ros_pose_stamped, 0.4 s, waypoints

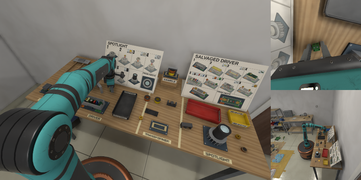R 563 306 20, 0 0 -100, -70 -71 0, 32. Base. Camera 158 -193 674, 56 40 -73, 60 -80 2
pose: {position: {x: 0.5635, y: 0.3061, z: 0.0199}, orientation: {x: -0.925, y: 0.381, z: 0.000, w: 0.001}}
gripper: {position: 0.0317}
base: {forward: 0.0000, left: 0.0000, turn_left: 0.000}

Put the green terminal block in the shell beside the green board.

pose: {position: {x: 0.5625, y: 0.3060, z: 0.0277}, orientation: {x: -0.925, y: 0.381, z: 0.000, w: 0.001}}
gripper: {position: 0.0000}
base: {forward: 0.0000, left: 0.0001, turn_left: 0.000}
